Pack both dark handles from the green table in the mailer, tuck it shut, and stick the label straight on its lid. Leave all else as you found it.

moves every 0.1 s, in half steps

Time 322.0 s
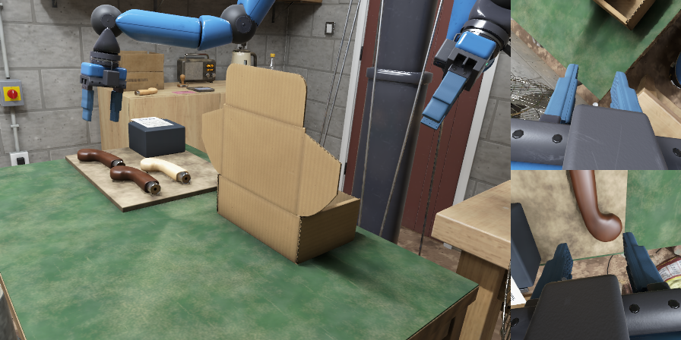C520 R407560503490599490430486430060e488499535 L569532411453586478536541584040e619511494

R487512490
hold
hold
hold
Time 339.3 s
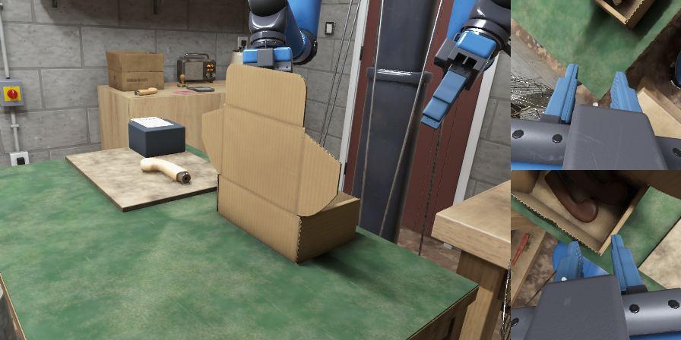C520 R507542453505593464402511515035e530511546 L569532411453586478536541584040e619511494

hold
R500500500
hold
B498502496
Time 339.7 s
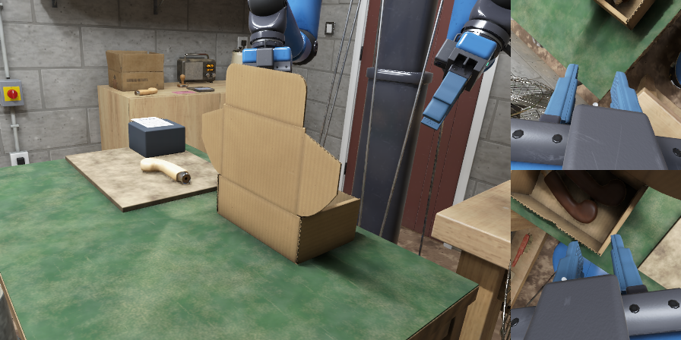C520 R507542453505593464402511515035e530511546 L569532411453586478536541584040e619511494

B493509487
B486518475
B481526465
B478530459
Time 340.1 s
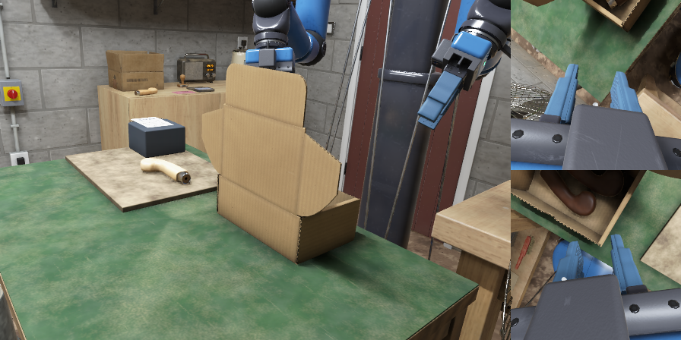C520 R510543459503593464403512522035e540511550 L568532412452586482542541581040e625511492

B477532457
B478530459
B483524466
B488516476
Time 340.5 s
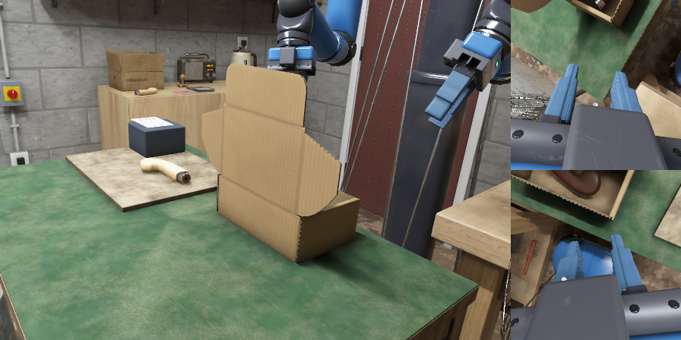C520 R519542466498593464406511532035e559511554 L572531413450585487550541576040e636511486

B495507489
hold
hold
hold
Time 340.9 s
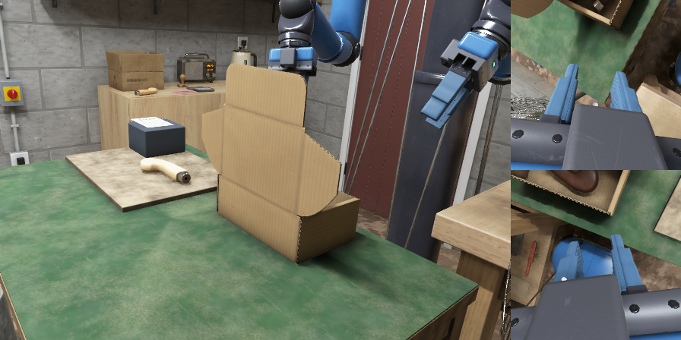C520 R519542468497593464407511535035e561511554 L570532414450586489553541574040e637511485

hold
hold
hold
hold
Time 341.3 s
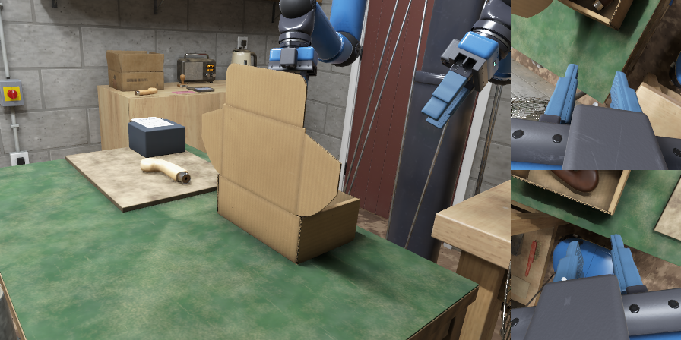C520 R520542468497593464407511535035e561511554 L571532414450586489553541574040e637511485

hold
hold
R495500493499508492500 L486502493506504498500
R489500485500520480500 L470506480513510495497
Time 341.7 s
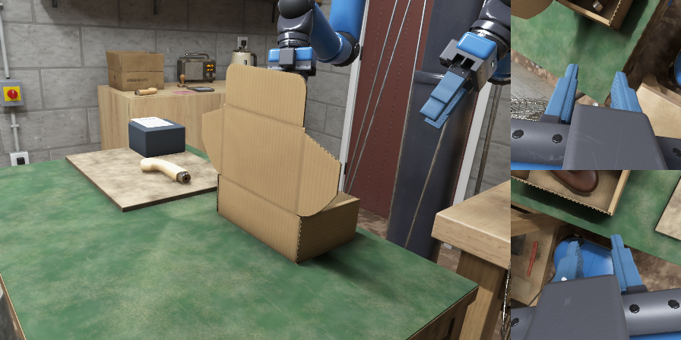C520 R519542468499593463408514538035e561511553 L570532413450586491554539574040e636511483

R477498471500536465500 L446508464522516491500
R465494458501552452500 L422506450529520488500
R454484452505562441500 L407504446531522487500
R446472455505564435497 L402504448529520488495
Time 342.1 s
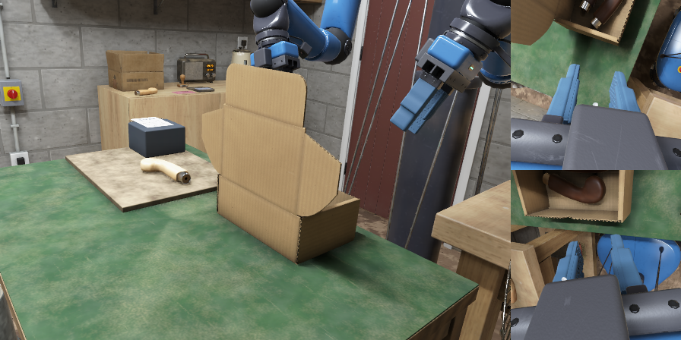C520 R512540460517591462438540567035e550509541 L554533404458589515567519572037e620509457

R442462461507564434500 L406508448525518492500
R443454468509564435500 L416512446523514497500
R445446473511560434500 L433514446522510501500
R446442475512558436500 L448514444519508505500
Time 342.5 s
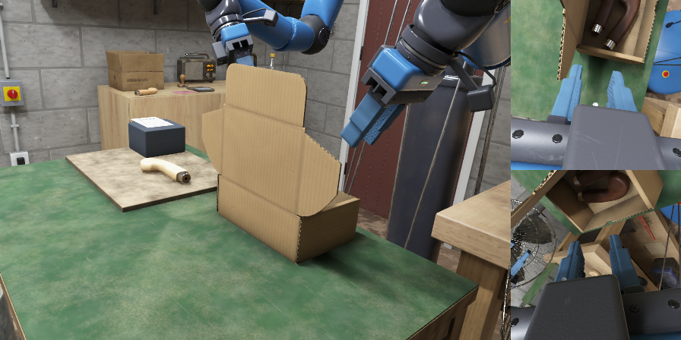C520 R500532452539580455493551586032e533502531 L536536393465587535575504566032e602497434

R445442473513558434500 L466514449513506505500
R444442471515558428500 L481510460509502505497
R452452468516554430500 L491506478506500504497
R465466463514550435500 L498502494501500502497
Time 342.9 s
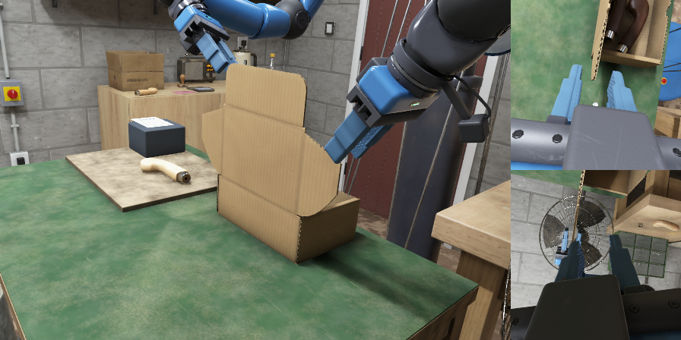C520 R487519445555558440559523577032e519493526 L529538383463581546578499563032e596486422

R480482469512540451500
R492494477506526469500
R500500485502514484500
hold
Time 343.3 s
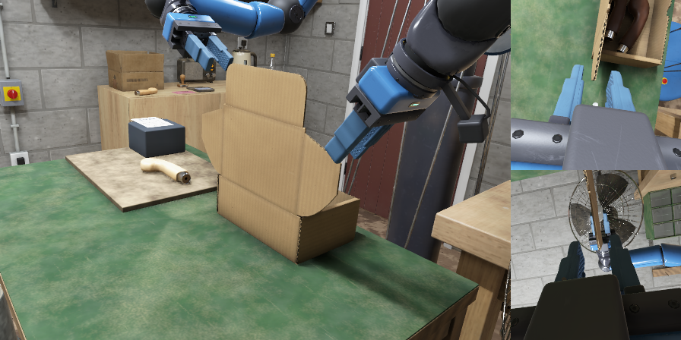C520 R484517439556547431578500563032e517491525 L529538383463581546578500563029e596487422

hold
hold
R509506492501500502496 L496510506
R519512483500500500493 L490522513500500500495
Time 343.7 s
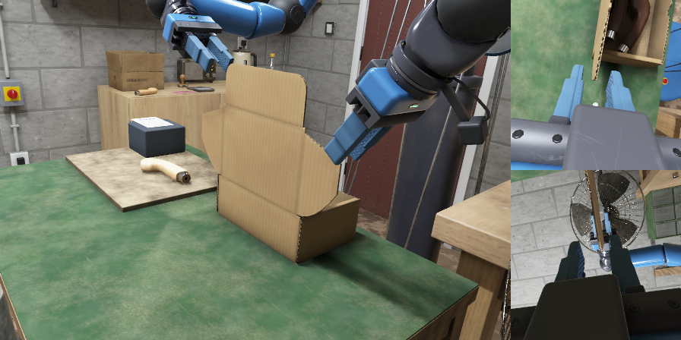C520 R484517439555547431578500563032e517492525 L529539383463581546578500563029e596487423

R525518476500500500500 L488530518
R525520472 L487532521
R519514479 L491524515
R511508489500500500476 L495512509500500500476
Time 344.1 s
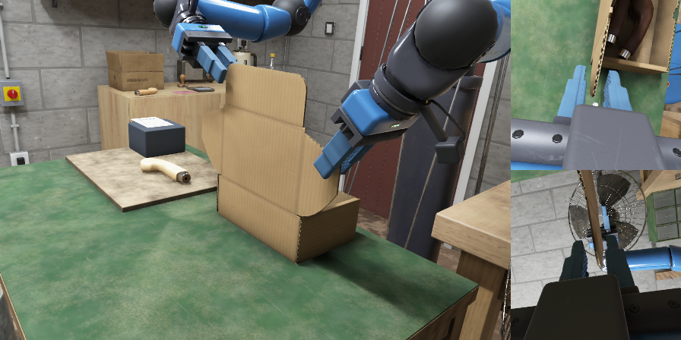C520 R490521433555547431578500563025e520492523 L527545387463581546578500563024e595488425

R505504496 L498504505
L499502503
hold
hold
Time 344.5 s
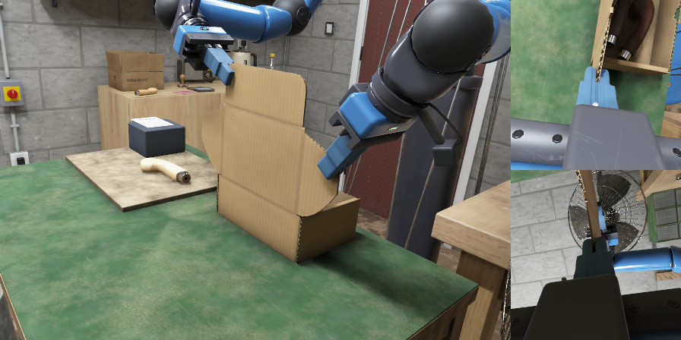C520 R490522432556547431578500563002e520492523 L526546388463581546578500563002e595488425

hold
R503500503493500509500
R509500507484500520500
R514502512473500533500
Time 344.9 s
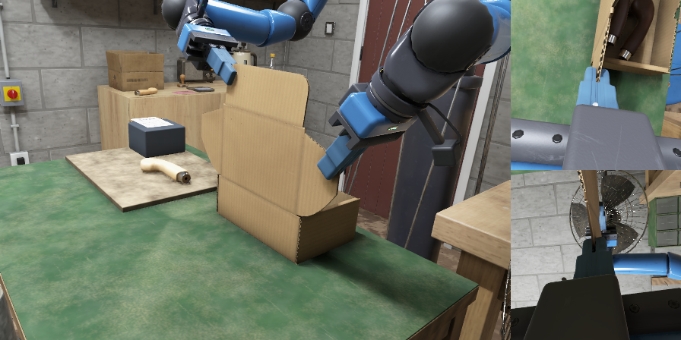C520 R492522433550546427577514562002e523495525 L526546388463581546578500563002e595488425

R520506516463500546500
R522512517456500556500
R522516517453500559500
R521518513453500559500
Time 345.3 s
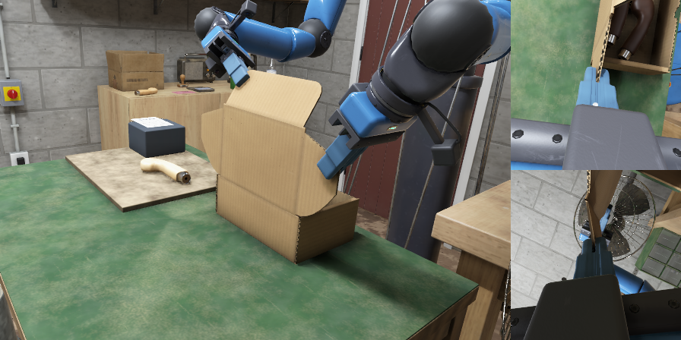C520 R496524437532537413561562549002e538505537 L526546388463581545578501563002e595488425

R518522512454500556500
R515522509459498552500
R511522506462498549500
R508522503465500545500
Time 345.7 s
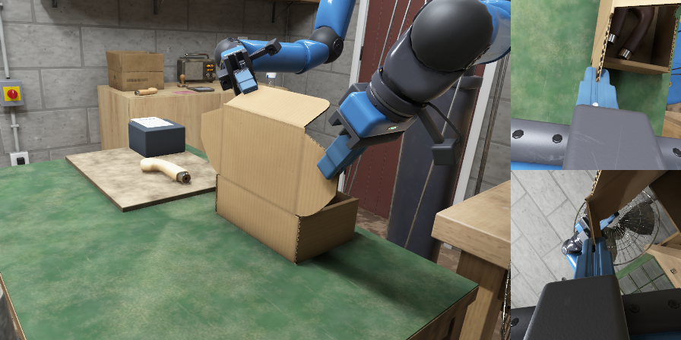C520 R499528439522520405534590527002e548509545 L526546388463581545578501563002e595488425

R506522504468500542500
R505522502469498539500
R502522499469498539500
R501520497471500538500
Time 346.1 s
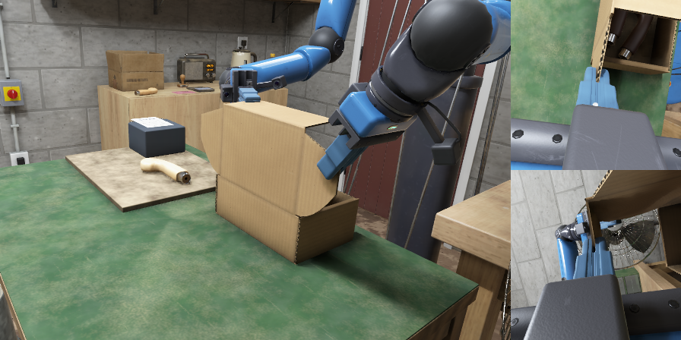C520 R500534440518499402500600499002e548509546 L526546388463582545578501563002e595488425

R501520497472500536500
R501516497478500529500
R501510497485500521540
R501506497494498511540
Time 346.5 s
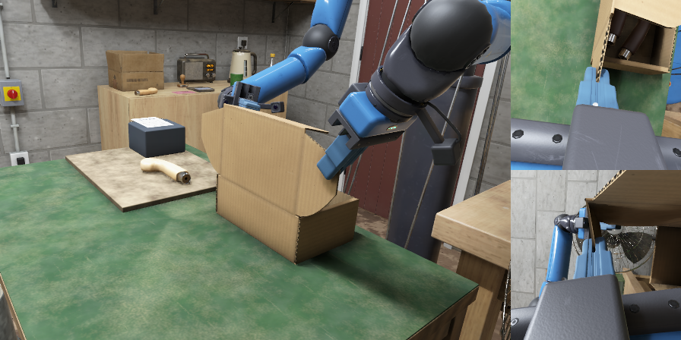C520 R499537440519488403480597484002e544508542 L526546388463581545578501563002e595488425

R501502497499498503540
R502502499501500502540
R502502499501500502540
R502502499500498500540
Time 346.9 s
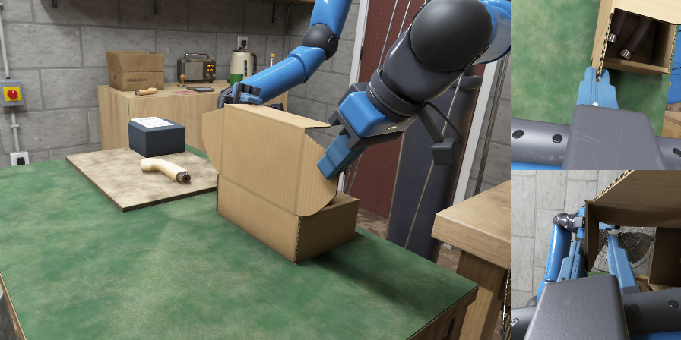C520 R500537440520488403479596484035e543508542 L526546388463582545578501563002e595488425

R499500498500498500528
hold
R500500500
hold
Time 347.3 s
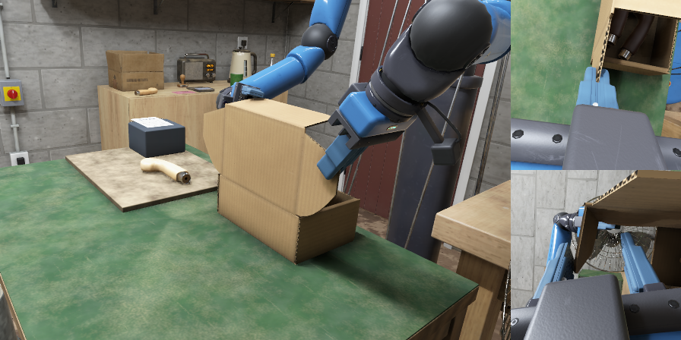C520 R499537440520488403480597484056e543507541 L526546388463582545578500563002e595488425

hold
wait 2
R498500520
R493498540
R487496551501496508500
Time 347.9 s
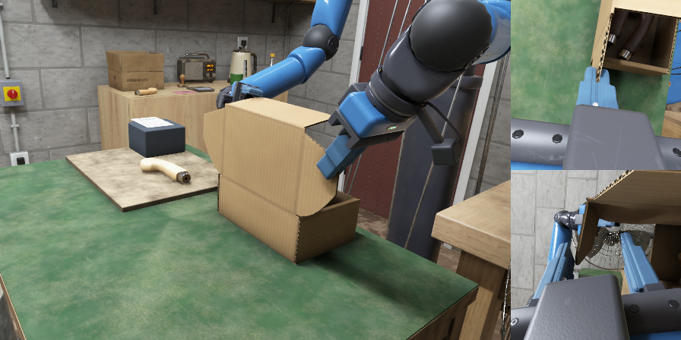C520 R499537443520488403480597484056e544508544 L526546388464581545578500563002e595488425

R481494554504488520493
R474492537507476538500
R468492518509466557488
R463492509510462565500
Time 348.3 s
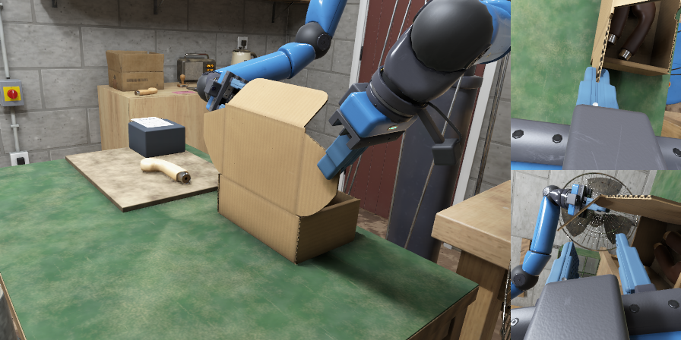C520 R494535452538501407456588483044e537506543 L526546388463581545578500563002e595488425

R461494510512460569495
R462494512512460569500
R461496510514460568496
R463500505514460568500
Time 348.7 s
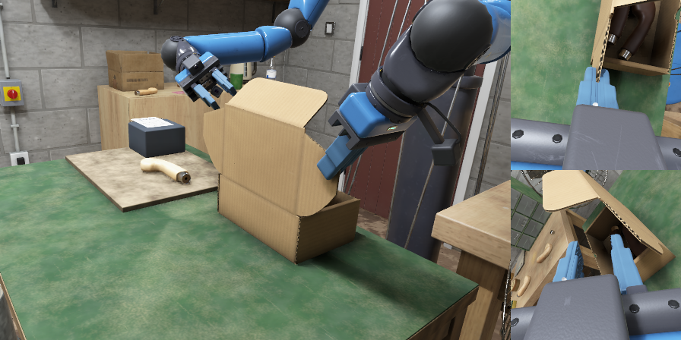C520 R485535455555534423424557471035e522498536 L526546388463581545578500563002e595488425

R467504499514460568500
R471508493513460566500
R475512487512462564495
R478514483511466561500
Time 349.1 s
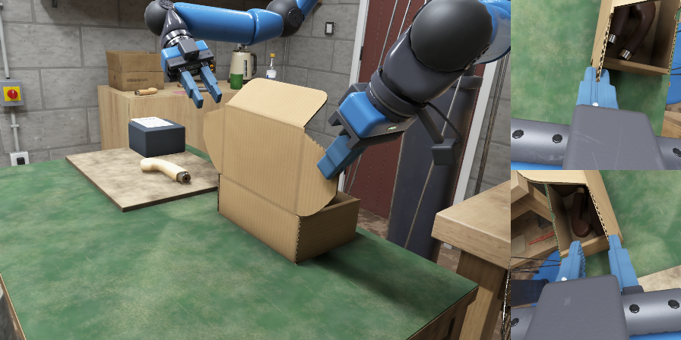C520 R478536454549568445416519449030e517493529 L526546388463581545578500563002e595488425

R485520480508472551495
R501532476504482531500
R515544474503494512500
R514536481502500504500
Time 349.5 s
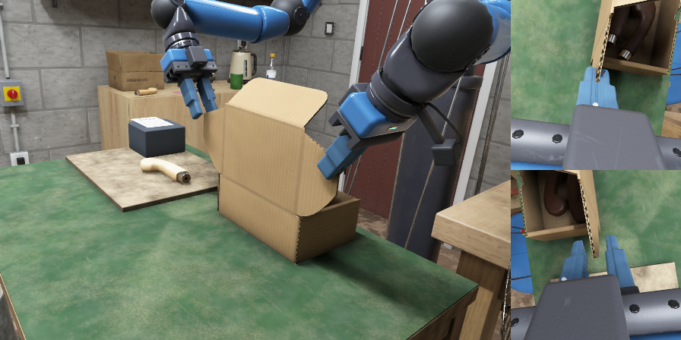C520 R478544448537581454422500437025e519492524 L526546388463581545578500563002e595488425

R509520490500500500475
R505508496
R503502497
hold
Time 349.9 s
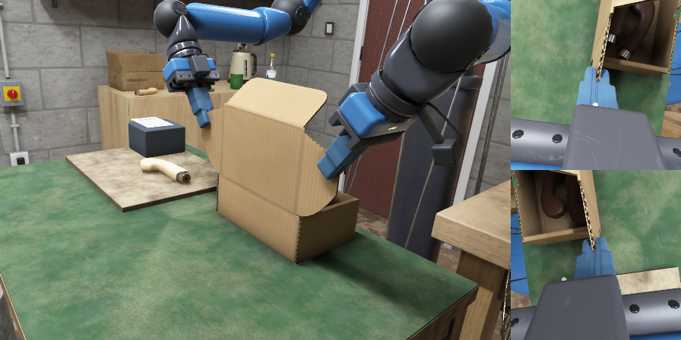C520 R479546447537581454422500437003e519492523 L526546388463581545578500563002e595488425

hold
hold
R505500502500510500500 L502500506501490502500
R510500504500524500500 L507500510501478502500
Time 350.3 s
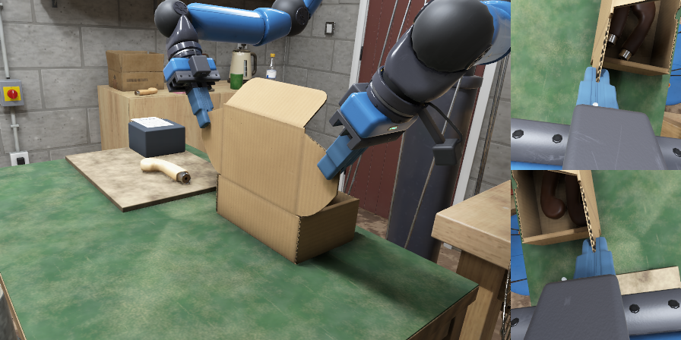C520 R479546447536581453420500440002e521493524 L526546388462581544576500565002e596489426

R519500509499540503500 L513502516501460502500
R526500511499554503500 L516500522501446502500
R531502511498562501500 L515500526502438504500
R531502506498564501500 L514502529502436504500
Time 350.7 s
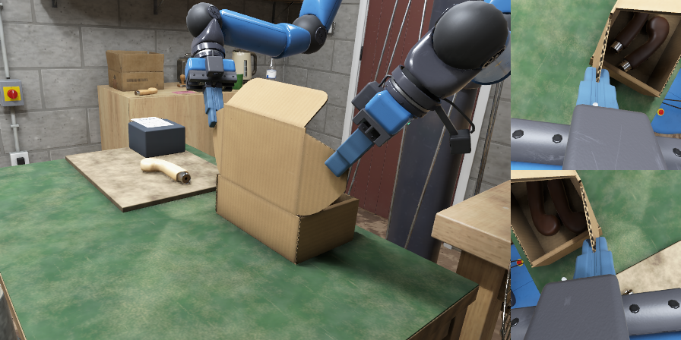C520 R483546449514580442404498474002e536504535 L529546392447581526546501589002e607502441

R531502502498564501500 L510502528500436504500
R530502500497564499500 L505502528502438504500
R529502496497562499500 L501502528502440504500
R525502494497558499500 L498502527502442504500
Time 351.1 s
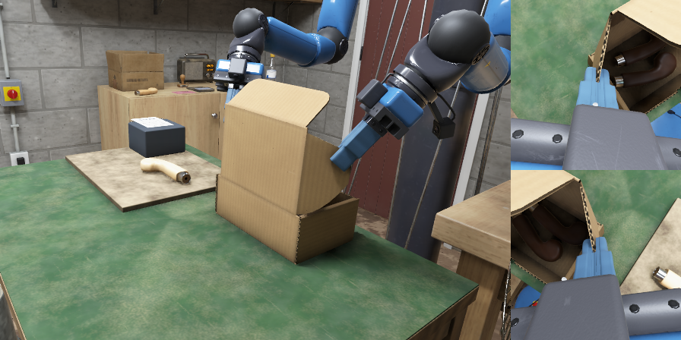C520 R490547450484579441403497523002e551510544 L531547398439579497499502600002e619509459

R523502492497554499500 L496502526502444504500
R522502491497552499500 L495502524502448504500
R519502490497546499500 L495502519502454504500
R518502490496540502500 L494504518501460506500
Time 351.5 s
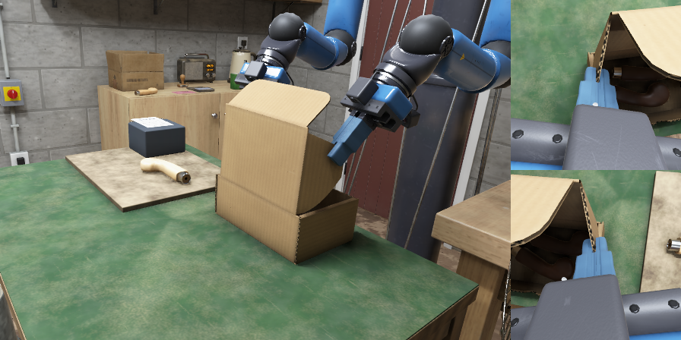C520 R494547448463578449417498556002e557510546 L531547403443578475463502593002e625511469

R519508494490538507500 L500508520495462513500
R523512499483536511500 L505512522491464519500
R524516505479528518500 L509516522487472525500
R523518508478520520500 L513520521484480529500
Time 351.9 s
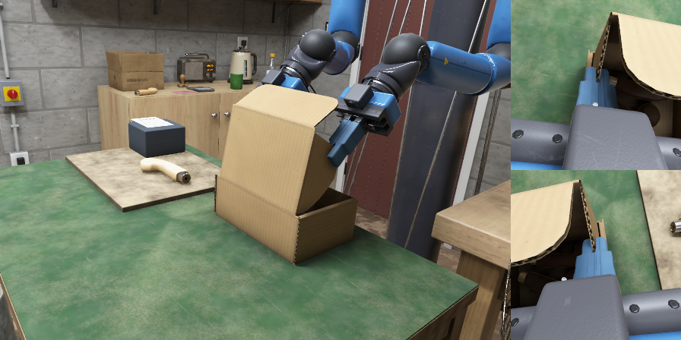C520 R499549447441566454438500579002e561511550 L531549408443567453436500577002e634511475

R521522513476512525500 L516522517480488530500
R517524515477504527500 L518524512478496529500
R513524514480500526500 L517524510479500526500
R509522511483500522500 L514522507482500523500
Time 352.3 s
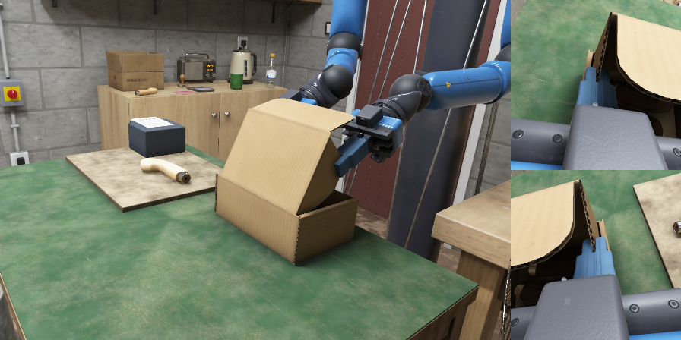C520 R503554450428544447441502581002e564511557 L534554411433545441433498574002e644510480

R506518508487500516500 L510518504485500517500
R505514507492500512500 L506514504490502513500
R502510506493500509500 L505510502493500509500
R502508504492500508500 L505510502493500509500
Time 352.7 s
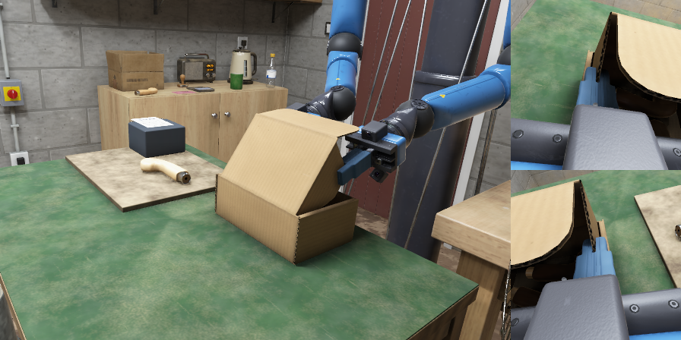C520 R505557451425533443440502580002e564511558 L535557412428533439434497575002e645510481

R502508504494502507500 L505510502494500507500
R503506501494502507500 L505508502494500507500
R501508502493500509500 L504510500495498509500
R502510504493500509500 L504512500493498509500
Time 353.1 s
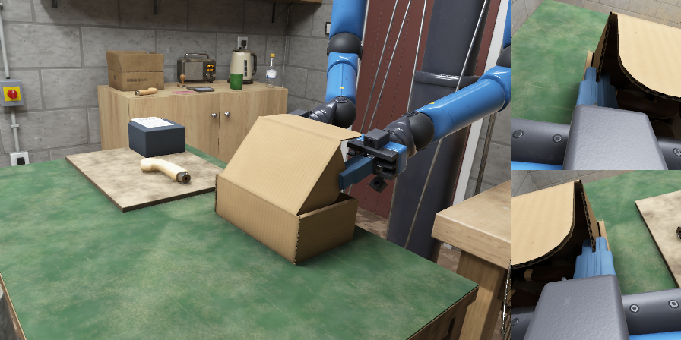C520 R505560452423524441440503580002e564511557 L536559413426524437435498576002e645510480

R502512506492500512500 L505514502491500510500
R503512503490500513500 L505514502490500513500
R503512503490502513500 L504514500490500513500
R503510501491502510500 L503510501492500512518
